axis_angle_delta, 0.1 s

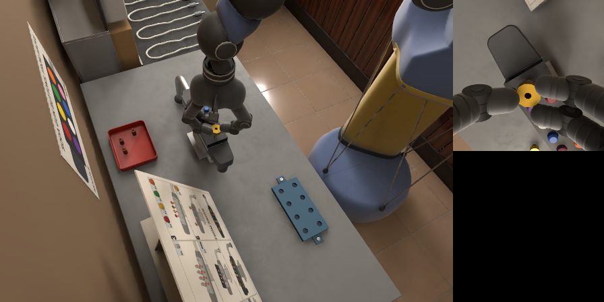R 608 -655 177, 1 0 -100, 18 -98 0, 11, tips 0 -20 159, 15 15 161, -15 13 160. Base. Camera 992 -527 769, -49 -12 -86, -34 94 6

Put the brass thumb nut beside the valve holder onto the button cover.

position: 0.0 0.0 -0.2; rotation: 0.99 -0.12 0.00 2.0; gripper: 0.0; thumb: 0.0 0.7 -0.4; index: 0.0 -0.6 -0.4; middle: 0.0 -0.6 -0.4
base: 0.0 0.0 0.0
